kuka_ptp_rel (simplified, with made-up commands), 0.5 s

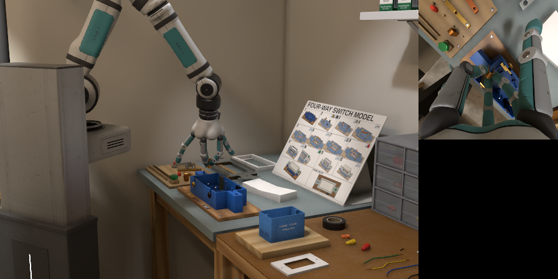R joints 51 16 131 22 35 61, 349 -268 102, 17 13 -98, -62 -76 -21, 11, tips 0 -14 146, 95 -31 143, 9 12 147, -7 10 146, -89 -29 145. Torso joints 777. Base. Camera -1103 -1153 521, 84 51 -20, 52 -86 -1

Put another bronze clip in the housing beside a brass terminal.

PTP_REL {A1 5.84, A2 7.42, A3 -1.44, A4 9.48, A5 -4.44, A6 0.95}
GRIP(0.0)
